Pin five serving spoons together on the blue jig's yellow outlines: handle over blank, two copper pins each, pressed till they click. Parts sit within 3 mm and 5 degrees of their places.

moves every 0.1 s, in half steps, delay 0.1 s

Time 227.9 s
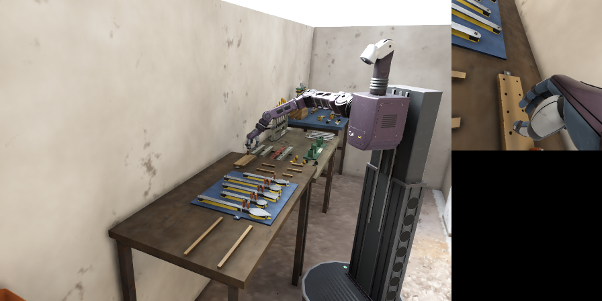C518 R542632673500600500407500463020t512523605i520556606m506555605r492534556l482533549e624560677

R478530587
R485548556e445546469
R493552525e452538475
R497538508e472528481
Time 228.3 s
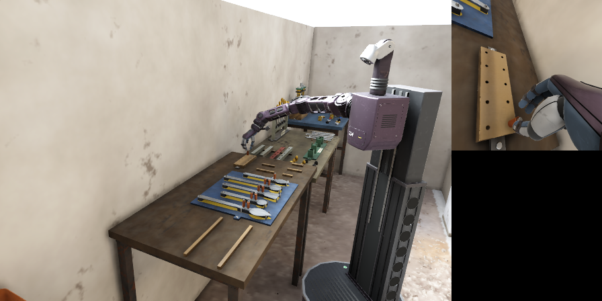C518 R538639689500600499407500463020t512523605i520556606m506555605r492534556l482533549e614568672

R502522499
hold
hold
hold
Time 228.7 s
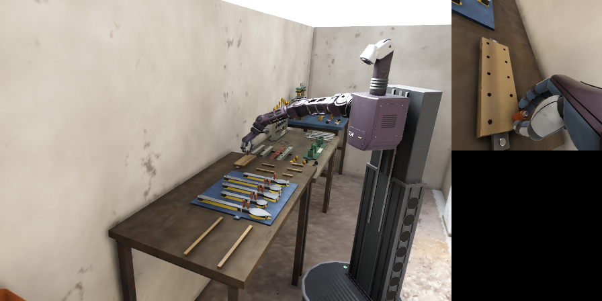C518 R538643690500600500407500463020t512523605i520556606m506555605r492534556l482533549e611572670

Rt500506500i500494500m500496501
hold
Rt500506500i500494500m500495500
Rt500505500i500494500m500494500
Rt500505500i500494500m500494500
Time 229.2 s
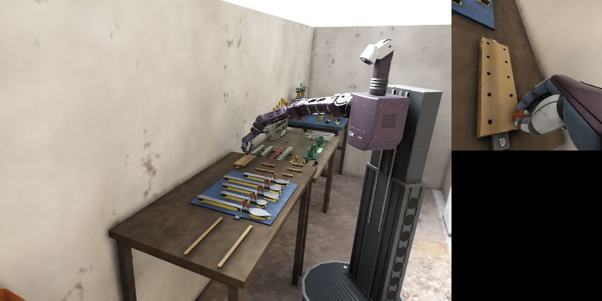C518 R538643690500600500407500463008t512529605i520550606m506550606r492534556l482533549e611572670

Rt500502499i500497499m500498499
R501498497t501507497i499497498m499498498r500500499
Rt502512496i498496498m499497498r500500497l501500498
Rt502515495i498494498m499495498
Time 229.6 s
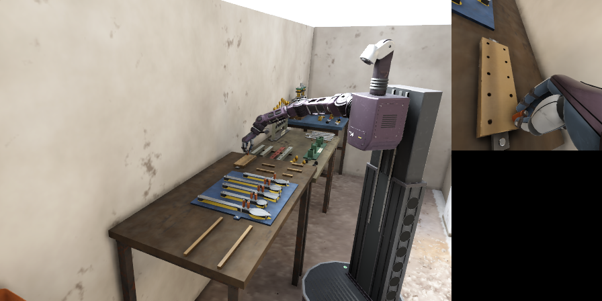C518 R538643690500600500407500463006t512530605i520548606m505548605r492534555l482533549e611572670

Rt502513496
R501490497i499492497m500494497r500500498l500500498
R501476497t501511496r500500498
R502458490i498492497r500500498l500500498
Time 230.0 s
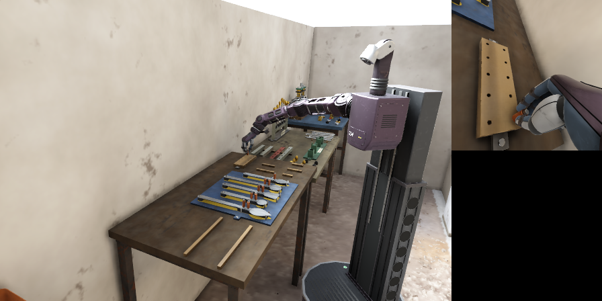C518 R538642690500600500407500463004t512532604i521548606m505548605r492534552l482533547e611572670

R505438476
R512440451r500500498l500501498
R519456418
R526478391
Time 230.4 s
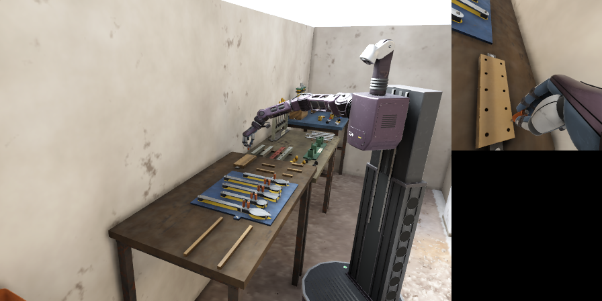C518 R539632684500600501407500463004t512531604i520548606m505547605r492534550l482534545e617564674

R527490380t502512496m500495498r500501498l500501499
R526498378
R525500381
R525500381
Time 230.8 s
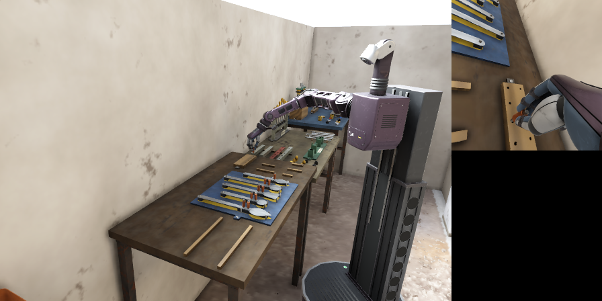C518 R544630662500600501407500463004t512531604i520548606m505548605r492535548l482535543e625559677

R525498381r499501499l500500499
R525498381
R525500381
R525500381
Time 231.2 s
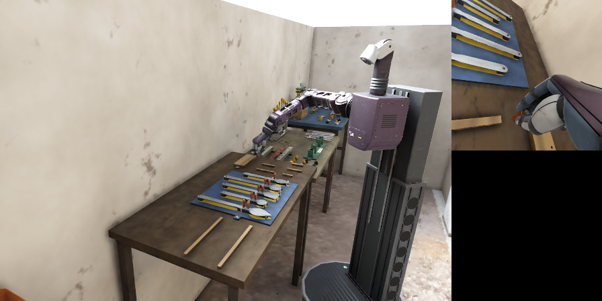C518 R549630639500600501407500463004t512531604i520548606m505548605r491535547l482535543e625559677

R525500381
R524500383
R525500381e444528476
R522504388
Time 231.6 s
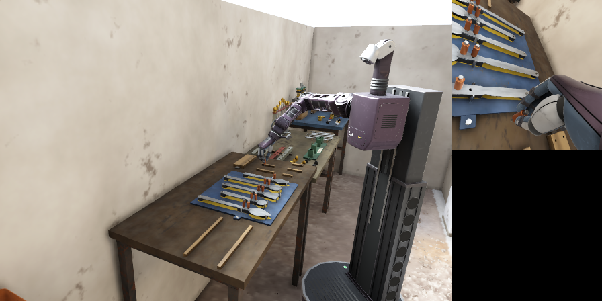C518 R555630616500600500407500463004t512531604i520548606m505548605r491535547l482535542e618564675

R520510403
R516522426
R513526453
R508524477
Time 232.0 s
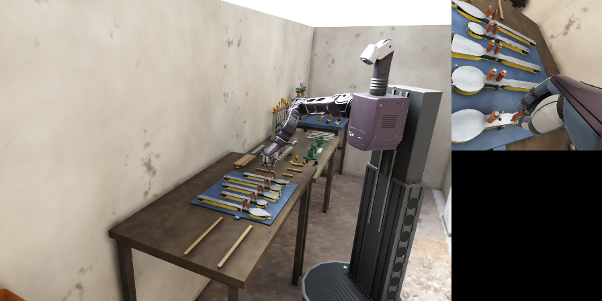C518 R558633599500600500407500463004t512531604i520548606m505548605r491535547l482535542e607571668

hold
R501504497
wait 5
R502500499
hold
hold
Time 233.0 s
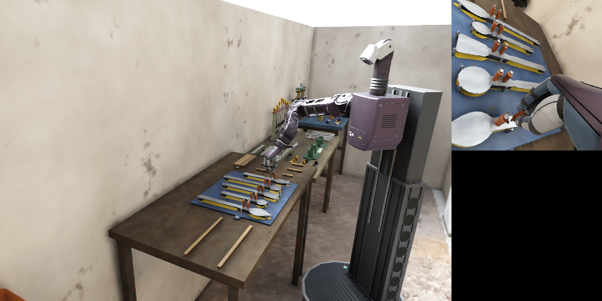C518 R559636597500600500407500463004t512531604i520548606m505548605r491535547l482535542e605573666

hold
R501504497
R501508497t502513495m500494497r500501500
R501510497i498492497
R499508498
R499508498m499494497
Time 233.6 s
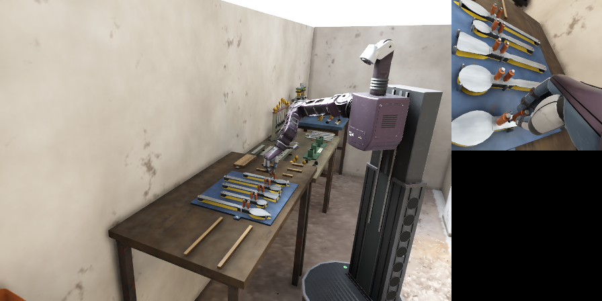C518 R559637597500600500407500463004t512531604i520548606m506548605r491536547l482535542e605574666

R502510499
R504512498
R504514498
R504516498
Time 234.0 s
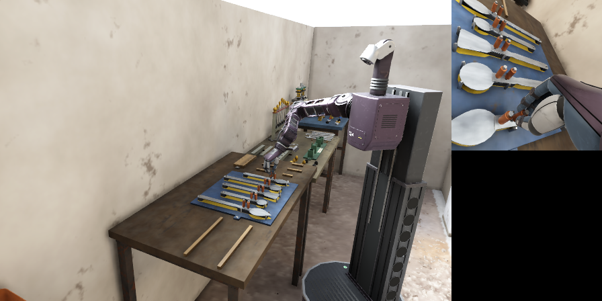C518 R559639597500600500407500463004t512531604i520548606m505547605r491536547l482535542e605575666

R503518501
hold
hold
R502508499
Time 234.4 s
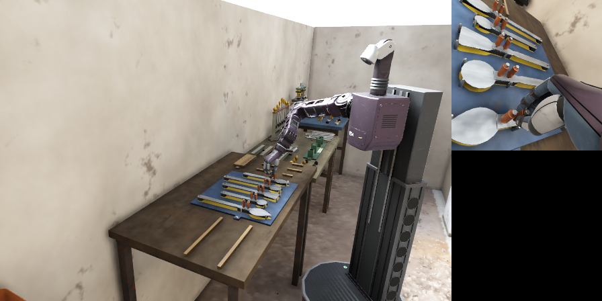C518 R559641597500600500407499463004t512531604i520547606m505547605r491536547l482535542e605576666

hold
hold
R502504499t501507498i499496499m500497499
R502500499t500500501i500499500m500499500
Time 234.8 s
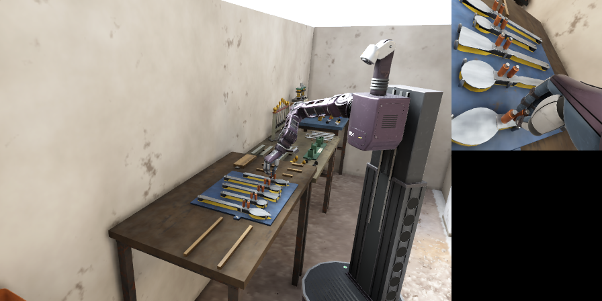C518 R559641597499600500407499463004t512531604i520547606m505547605r491536547l482535542e605576666

R502498499t500498500i500502500m500502500
R500494500t500496500i500504500m500504500
R500482500t500494499i500508499m500507500r500500501l500500501
R502468499i500507499m500507500r500500503l501498504
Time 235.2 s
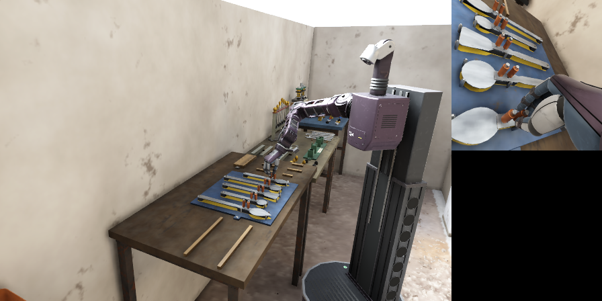C518 R559640597500600500407500463009t512529605i520550606m505549605r491536547l482535542e605576666

R508460492495500504500t501497500i500504500m500504500r500499503l500499503
R512460488489500511500i500501500m500501500r500498505l501499505
R518472481482498519500i500499500r500498504
R526488478476498525500r500500503l501499503
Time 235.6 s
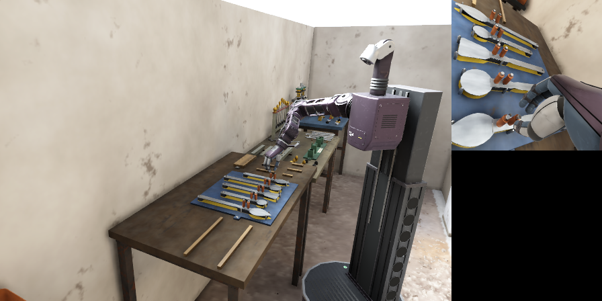C518 R560634596497600497407496463020t512524604i520556605m505556605r491535551l482533546e607573667

R527498476474498526500r500500502
R526500478477498523500l500500501
R518502481483498516500l500500501
R512502488489498511500r500500501
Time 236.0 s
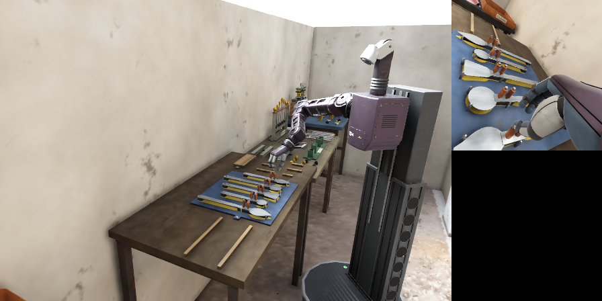C518 R564632592481596481410475464019t513524604i520555605m505555605r492534554l482533549e613575670

R506500493
hold
R501500497498500501500
hold
